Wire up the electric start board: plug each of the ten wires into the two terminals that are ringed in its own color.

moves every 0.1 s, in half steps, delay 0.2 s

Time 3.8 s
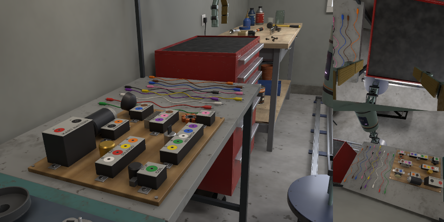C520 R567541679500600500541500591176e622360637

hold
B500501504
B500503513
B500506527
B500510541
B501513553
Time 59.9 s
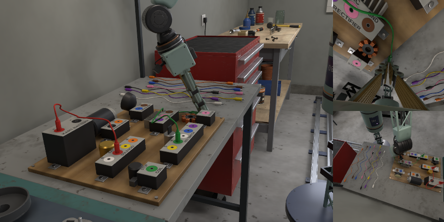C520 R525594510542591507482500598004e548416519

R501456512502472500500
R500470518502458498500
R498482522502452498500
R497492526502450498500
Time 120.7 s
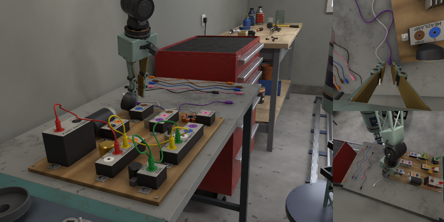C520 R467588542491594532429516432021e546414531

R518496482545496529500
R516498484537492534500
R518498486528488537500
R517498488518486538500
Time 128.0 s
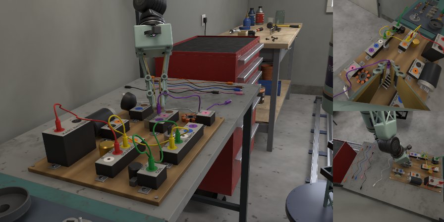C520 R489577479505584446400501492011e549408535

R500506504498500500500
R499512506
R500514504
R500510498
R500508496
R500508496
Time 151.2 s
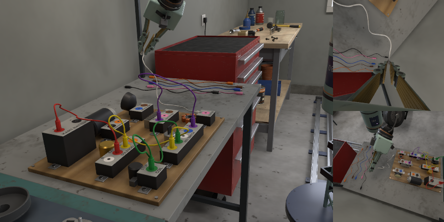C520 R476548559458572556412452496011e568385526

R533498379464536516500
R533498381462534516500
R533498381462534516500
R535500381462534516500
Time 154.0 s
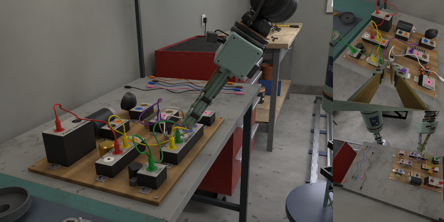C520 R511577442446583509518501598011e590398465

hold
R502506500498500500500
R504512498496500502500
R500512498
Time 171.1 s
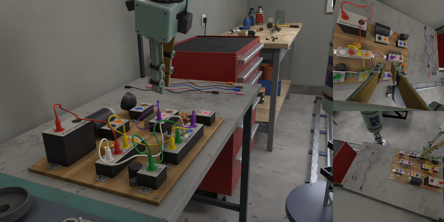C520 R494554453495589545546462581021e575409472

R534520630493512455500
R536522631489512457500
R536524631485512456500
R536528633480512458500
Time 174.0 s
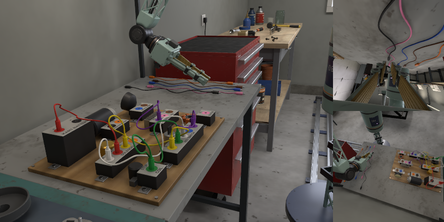C520 R534586577577555467540500592021e536444590

R532528485
R532530485
R523528490
R515522494
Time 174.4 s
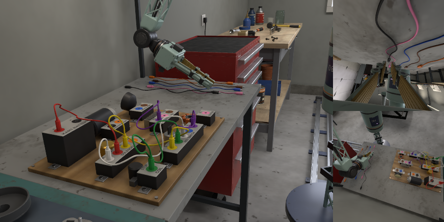C520 R539591574577554467540500592021e535444589

R508516497
hold
R500502498
R500502498500500502479
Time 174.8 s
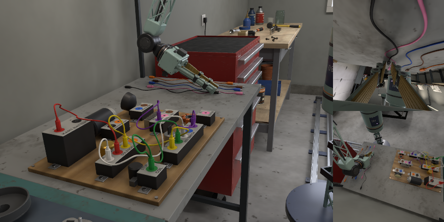C520 R542595573577554467540500592021e535446589

hold
hold
R500502500
hold
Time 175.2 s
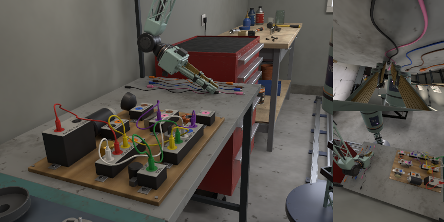C520 R542595573577555467540500592018e535446588

hold
hold
hold
R500490498
R501478494
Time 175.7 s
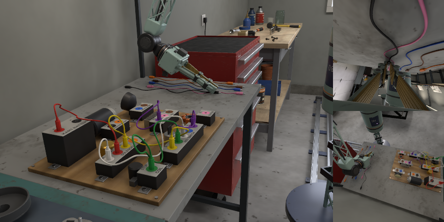C520 R542595573577555467540500592011e535446588

R501458476504500504500
R499446452505500511500
R496442419508500517500
R497448395510500521500
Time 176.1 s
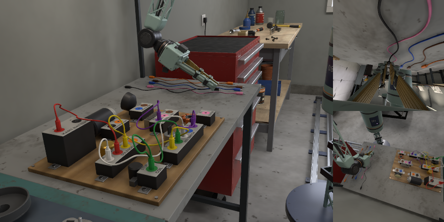C520 R542589570575557467540500592011e536441587

R492452383511500525500
R489452378511502527500
R483452379511502529500
R479454379511502531500
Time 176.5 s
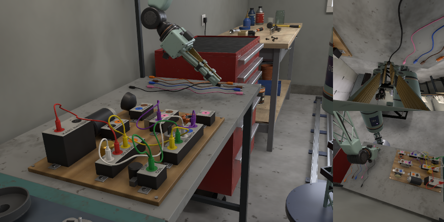C520 R541579548565571473539499592011e543419569

R472454380511502531500
R468454382513504534500
R460454383513504534500
R454454386512502535500
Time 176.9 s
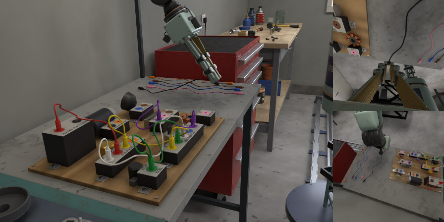C520 R537569523548585481540498592011e555398547

R443456391512500535500
R437456395514500536500
R424458397514502538500
R416462403516502540500
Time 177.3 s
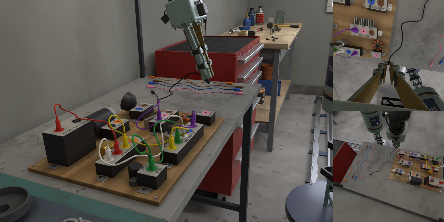C520 R526560500526596490541498591011e569384527

R407468414516500540500
R398474423516500542500
R387482432516500542500
R382492439516500542500
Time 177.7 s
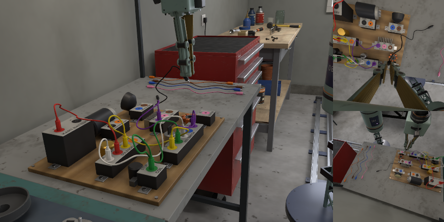C520 R509552480501600502542498591011e579379511

R377510451516500542500
R375526461516500542500
R379548469516498540500
R386564476516498538500
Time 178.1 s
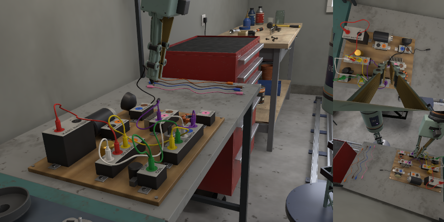C520 R485552469477596513543498590011e579385498

R401576484515500534500
R423576490511500529500
R448568497508498523500
R474558499504498517500
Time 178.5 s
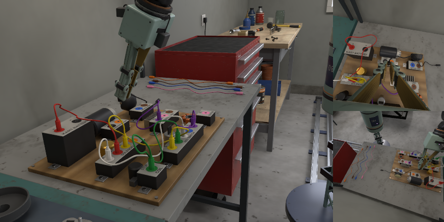C520 R464565464458588523544497590011e570402487

R490540501
R496528504
R498516504
R500508504
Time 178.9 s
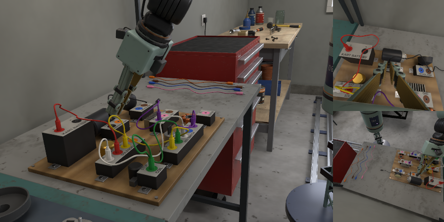C520 R459575463450583525543499590011e565414481

R500502502
hold
hold
hold
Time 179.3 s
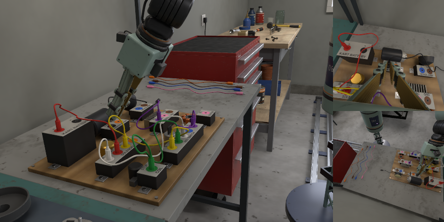C520 R459577463450583525543499590011e565415481

hold
R504506498504500500500
R506512497506500503500
R502514496
R498512502
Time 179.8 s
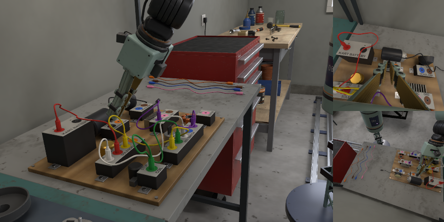C520 R459578463450583526543498590011e564415481

R496510504
R498508504
R498508502
R500510500
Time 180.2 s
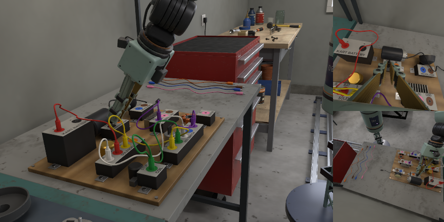C520 R459580463450582527543497590011e564418479

R500514500
R500516500
R500518500
R500520502
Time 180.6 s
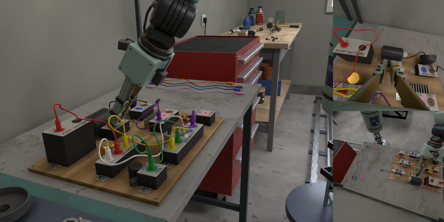C520 R459581463449582527543497590011e564419479

R500524502
R500526502
hold
hold
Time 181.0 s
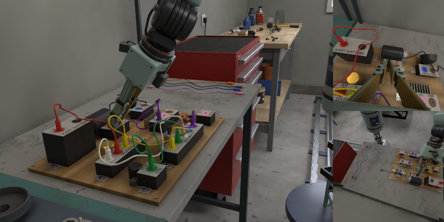C520 R459583463448581527543497590011e563420478

R500512500
R502504500
hold
hold
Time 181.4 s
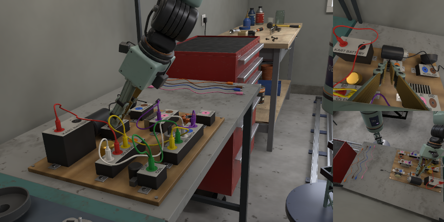C520 R459583463448581527543497590011e563421478

R500502500500500498511
R500500500
hold
hold
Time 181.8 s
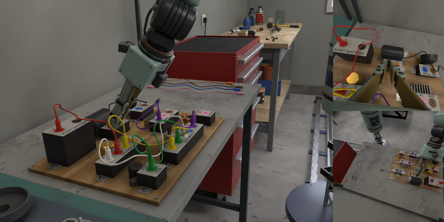C520 R459583463449582527543497590012e563420478

hold
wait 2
R504490496
R511476495
R524454497500496496500
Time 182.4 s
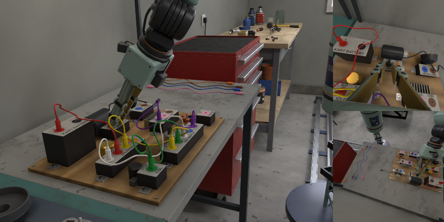C520 R459583463450582527543497590022e563420478

R534440504503490492500
R534442524508482483500
R527454545511476475500
R518470560511472471500
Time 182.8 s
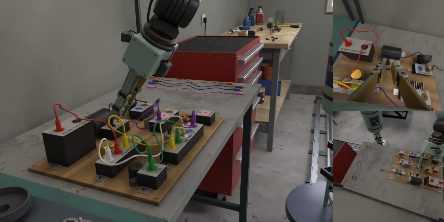C520 R463574463450583526540495592022e567412480

R517480564511470469500
R515486564513470469500
R511494564514470467500
R511498564514470467500
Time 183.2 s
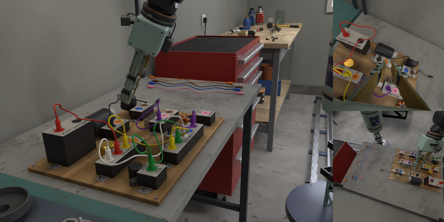C520 R468567473460589524519483597022e568402490

R511502566514468467500
R513504566514466465500
R513504566516464465500
R513508566516464465500
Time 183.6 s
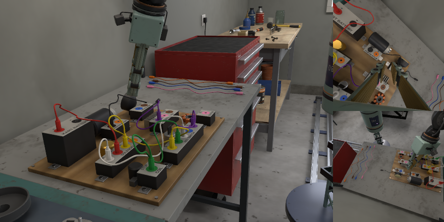C520 R470566487475593525492472596022e565401499

R511508566516464465500
R511510566516464465500
R512512558515468469500
R511510549513472473500
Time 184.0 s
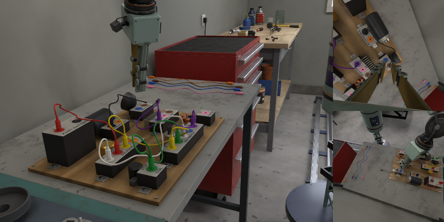C520 R473567500490595530460469586022e560404506

R508506535510480479500
R503506524509486487500
R503504514507492493500
hold
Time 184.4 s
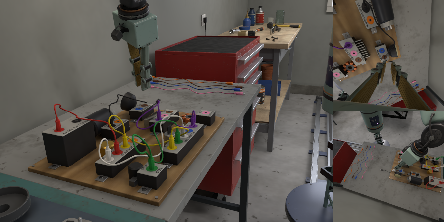C520 R475569511502593536437473573022e555409509

hold
hold
R501504510502496498500
R504508523503492492500
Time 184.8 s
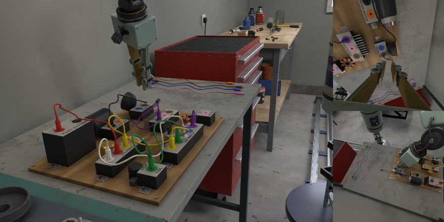C520 R476569512504592539434473570022e554411508

R510516541508482483500
R512522554511474475500
R514528560513468471500
R514526562515466469500
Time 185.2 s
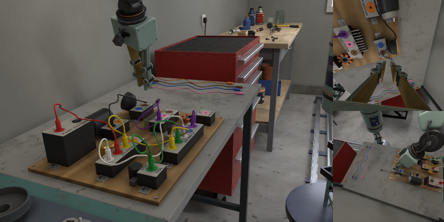C520 R477570517507591542428475565022e552413509

R516528562516464467500
R516528562516466467500
R514528556515472473500
R511524545512478481500
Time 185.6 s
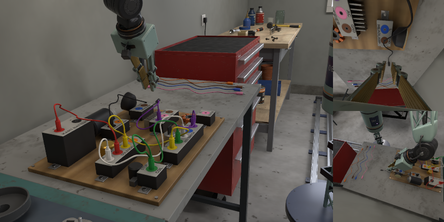C520 R479576530514584552411489543022e547422511

R509520529507488491500
R504516517
R501510506
hold
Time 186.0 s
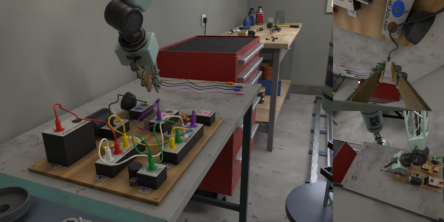C520 R482581539518578560404500528022e544429512

R500502500
hold
hold
hold
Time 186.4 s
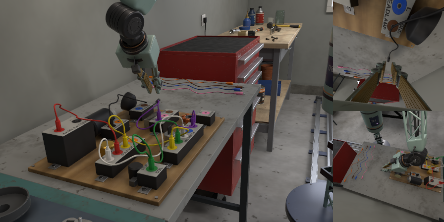C520 R482583540517578561404500528022e543430512

hold
R502506504
R505514511
R506530519500502500500
R508540523
R508542523
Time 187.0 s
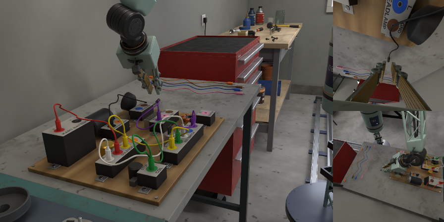C520 R483584541517578561404500528022e543430512

R506534517
R503522510
R501516506
R502508504
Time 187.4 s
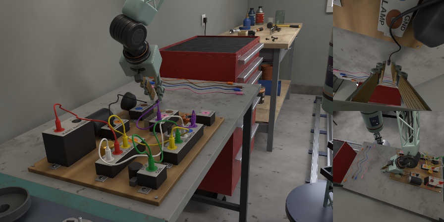C520 R484592546518578561404500529022e540435514

R502504502
R500502500
hold
R500500500500502500478
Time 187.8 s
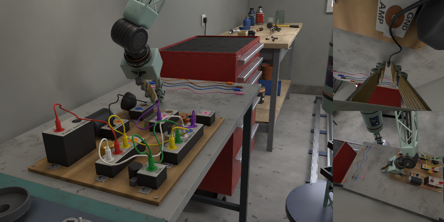C520 R484594547518578561404500529022e540436515

R500500500
hold
hold
hold
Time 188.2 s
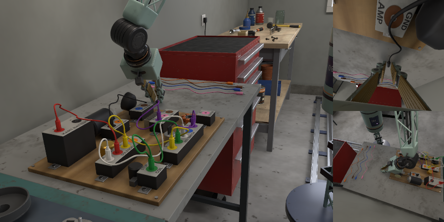C520 R484594546518578560405500530014e540436515

hold
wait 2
R500488500
R500476496498500500500
R496456479494500501500
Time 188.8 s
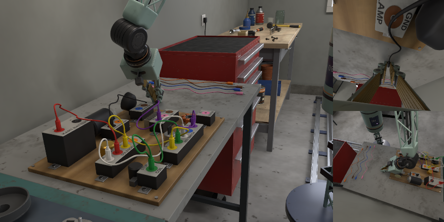C520 R484594546518578560404500530011e540436515

R490442461485500504500
R481430432477502508500
R475428411469504511500
R469432396460504514500
